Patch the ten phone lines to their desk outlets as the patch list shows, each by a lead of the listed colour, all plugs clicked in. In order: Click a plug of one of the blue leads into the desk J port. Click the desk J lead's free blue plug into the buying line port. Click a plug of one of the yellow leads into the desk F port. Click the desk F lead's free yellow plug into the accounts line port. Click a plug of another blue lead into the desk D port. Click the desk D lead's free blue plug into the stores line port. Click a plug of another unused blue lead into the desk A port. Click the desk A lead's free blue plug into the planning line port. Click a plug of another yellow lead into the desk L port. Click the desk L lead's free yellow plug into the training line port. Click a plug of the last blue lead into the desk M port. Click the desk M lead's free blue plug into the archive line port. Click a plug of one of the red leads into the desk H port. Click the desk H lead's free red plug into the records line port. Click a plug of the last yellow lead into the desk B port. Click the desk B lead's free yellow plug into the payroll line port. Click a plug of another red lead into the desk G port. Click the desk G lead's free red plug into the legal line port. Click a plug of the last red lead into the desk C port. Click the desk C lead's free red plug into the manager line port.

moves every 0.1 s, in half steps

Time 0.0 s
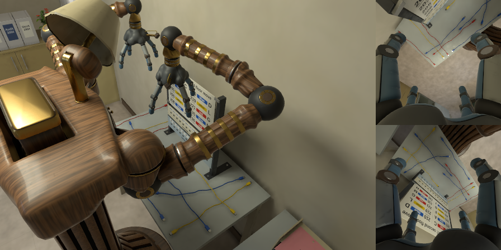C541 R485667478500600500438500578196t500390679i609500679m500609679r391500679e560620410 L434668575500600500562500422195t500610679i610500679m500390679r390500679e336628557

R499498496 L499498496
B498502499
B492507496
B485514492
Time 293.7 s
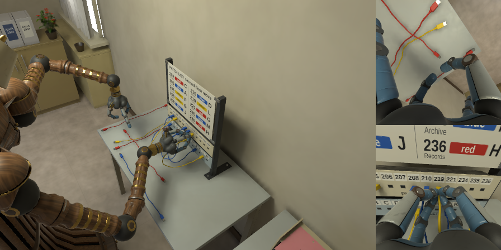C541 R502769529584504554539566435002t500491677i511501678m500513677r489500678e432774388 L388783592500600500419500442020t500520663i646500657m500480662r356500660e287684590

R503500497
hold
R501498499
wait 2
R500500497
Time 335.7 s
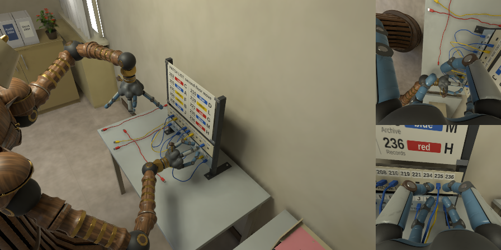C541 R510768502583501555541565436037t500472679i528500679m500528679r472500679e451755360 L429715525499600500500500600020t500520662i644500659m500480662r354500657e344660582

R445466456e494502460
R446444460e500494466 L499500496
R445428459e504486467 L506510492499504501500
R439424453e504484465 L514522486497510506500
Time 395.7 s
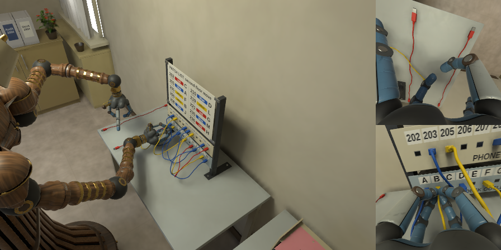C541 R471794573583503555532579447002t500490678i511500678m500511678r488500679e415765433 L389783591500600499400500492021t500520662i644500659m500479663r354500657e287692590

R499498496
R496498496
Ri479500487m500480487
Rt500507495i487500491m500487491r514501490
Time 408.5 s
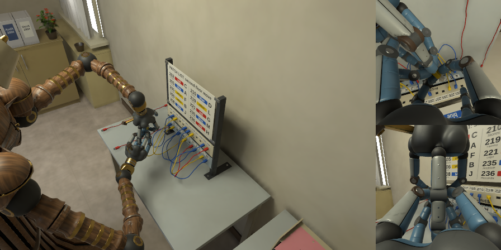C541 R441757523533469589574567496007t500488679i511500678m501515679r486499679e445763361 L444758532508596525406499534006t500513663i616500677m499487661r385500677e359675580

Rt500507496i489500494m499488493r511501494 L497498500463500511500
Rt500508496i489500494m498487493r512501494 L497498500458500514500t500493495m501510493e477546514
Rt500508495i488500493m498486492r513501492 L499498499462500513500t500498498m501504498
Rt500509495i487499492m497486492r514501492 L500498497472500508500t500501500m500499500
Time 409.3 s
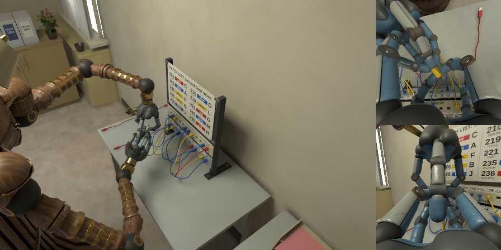C541 R441757523533469589574567496002t500491677i510500678m502513678r488498678e445763361 L444757531495599488406500535012t500516663i616500677m499485661r385500677e352687583

L501448504t500505500i517500491m501495501r482500491e507468496
L499426504501496501500t500503500i517500490r480500489e504460496
L490416499504480501500i516500489r482500488e499450496
L482418490504462501500i514500489r487500490e487448499
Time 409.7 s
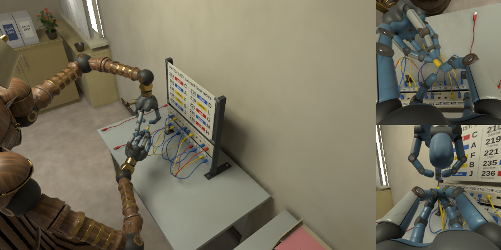C541 R441757523533469589574567496002t500491677i510500678m502513678r488498678e445763361 L443742532496599489404499528021t500521662i633500667m500480662r365500666e351677583

R503496500496504496500 L475430486506450500500i512500491r490500492e484452499
R506494506489508489500 L472442483507442501500e482452499
R513494513479514479500 L470448482506440503500e482446496
R521492518470520470500 L469452483506440503500e482444493
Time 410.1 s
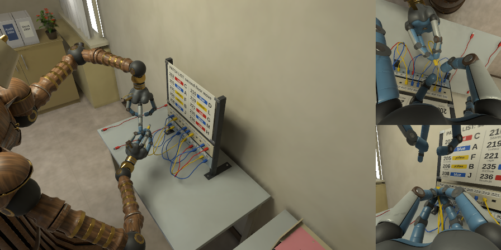C541 R443756525536474590579560486002t500491677i510500678m502513678r488498678e447761363 L437729529499600493401498486021t500521662i646500658m500480662r355500658e346665583

R524492524460524463500t500509495m498484491e545442548 L467452482507440501500r499500499e483446492
R527490527456526459500t500510494i483500489m498482489r518502489e551428562 L470452482507442501500e484446487
R527488530455528458500t500511493i481500488m498480487r520502487e545424576 L475456483504448501500i500500499e487450487
R527490530453530456500t500512492i479500486m498479486r521502486e537424588 L477464486503458503500
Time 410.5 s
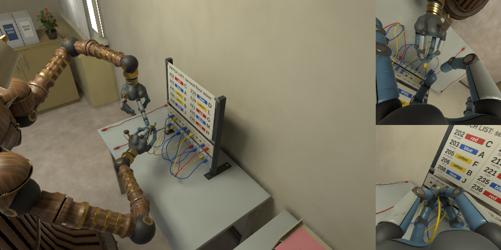C541 R450755531547490587586525456001t500491677i510500678m502512678r488498678e457747375 L431719526501600498417500444021t500521662i645500659m500480662r354500658e341652581

R528490531453530456500i479500487m498479487e525428593 L484474490501472501500i501500499e499484496
R528490531453530456500e516434598 L490484493501482501500e504506501
R530494533453530456500e504440600 Le507510501
R531500534455532455500e487470595 L497498497
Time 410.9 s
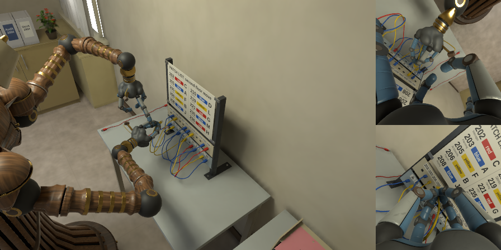C541 R457755538564501577575477438001t500491677i510500678m502512678r487498678e461732396 L429715525500600500427500432021t500521662i646500657m500480662r354500658e340650580

R534512537456530456500e465518581
R535528541456530459500e449554568
R537536537465526465500e445562555
R534542531473518473500e449558542
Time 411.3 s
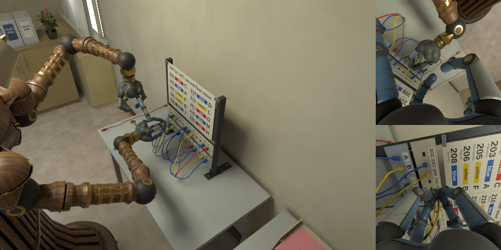C541 R466760547579501561548437439001t500491677i510500678m502512678r487498678e452739411 L429715525500600500426500432021t500521662i646500657m500480662r354500658e341650580

R531538525484510484500e458552523
R528530520493504493500e466546508
R525522514e473542501
R521516510e476538499
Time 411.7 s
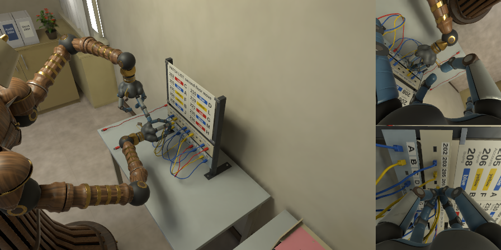C541 R473767552582500557540429442001t500491677i510500678m502512678r487498678e445749414 L429715525500600500426500432021t500521662i646500657m500480662r354500658e341650580

R513510504e484524499
hold
Rt500510494i483500489m498482489r518502489
Rt500508495i486500491m498486491r515502491 L499498496
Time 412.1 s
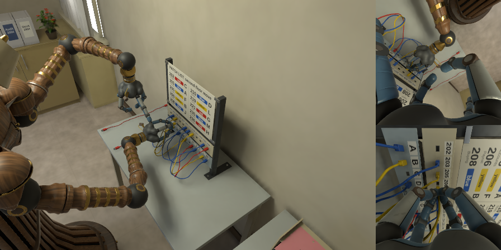C541 R474768553582500557540429442001t500491677i510500678m502512678r487498678e443752414 L429715525500600500426500432021t500521662i646500657m500480662r354500658e341650580

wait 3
L499498496
hold
hold
R500498500500502497500
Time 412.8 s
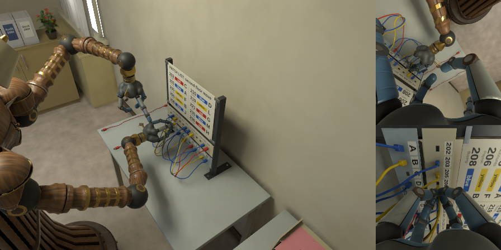C541 R474768553582500557540429442001t500491677i510500678m502512678r487498678e443752413 L429715525500600500426499432021t500521662i646500657m500480662r354500658e341650580

R503500503499504493500
R508502508496506490500
R511502511496508490500
R508500508497506492500
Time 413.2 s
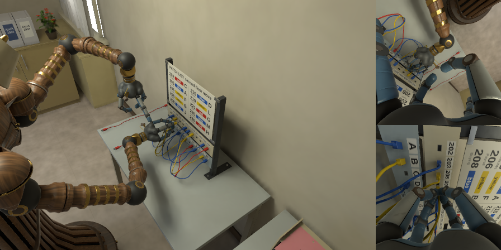C541 R476769555584496554534426442001t500491677i510500678m502512678r487498678e441751418 L429715525500600500426500432021t500521662i646500657m500480662r354500658e341650580

R507498504
R508498503500500497500
R508498503
R510498504
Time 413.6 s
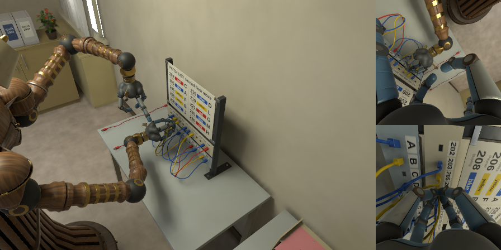C541 R478769557585494553530424442001t500491677i510500678m502512678r487498678e440751420 L429715525500600500426500432021t500521662i646500657m500480662r354500658e341650580

R511498506
R511498506e499490513
R514496508t500509495i484500490m498483490r517502490e499488516
R516498510t500511493i481500488m498481488r519502488e497492514
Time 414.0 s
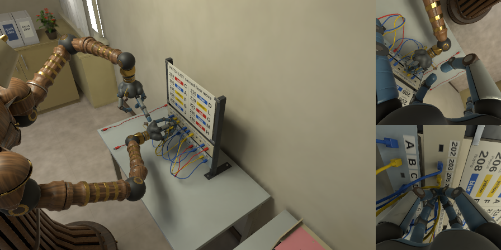C541 R480769558585494553530424442002t500491677i510500678m502512678r487498678e440749421 L429715525500600500426500432021t500521662i646500657m500480662r354500658e341650580

R517496508500500500500t500512492i479500486m498479486r521502486e499492513
R516496507
hold
R504496499
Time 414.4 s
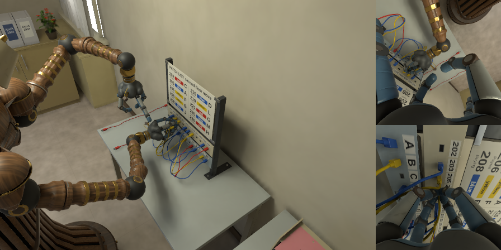C541 R481769559585494552530424442001t500492677i510500678m502513678r487498678e440749422 L429715525500600500426500432021t500521662i646500657m500480662r354500658e341650580

R500496497
R500496497
R500496497
hold
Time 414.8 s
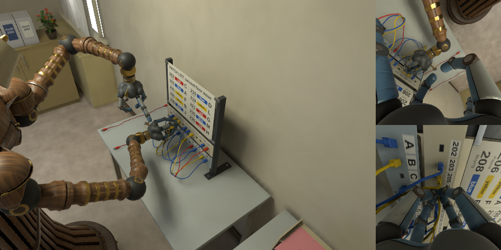C541 R481769559585494553530424442001t500492677i510500678m502512678r487498678e440749422 L429715525500600500426499432021t500521662i646500657m500480662r354500658e341650580

hold
R499496496
R496496496
R496498496t500507495i486500491m498485491r515502491
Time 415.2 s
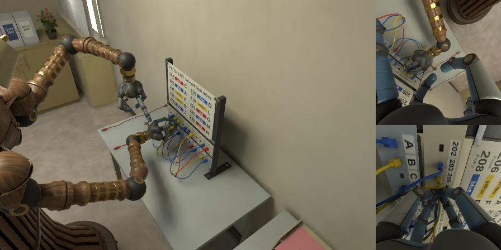C541 R481769559585494553530424442001t500492677i510500678m502512678r487498678e440749422 L429715525500600500426499432021t500521662i646500657m500480662r354500658e341650580

Rt500508496i485500491r516502491
Rt500503498i492500494m498491494r510502494
Rt500493500i504500498m498502498r498502498
Rt500486501i513500501m498510500r490502500
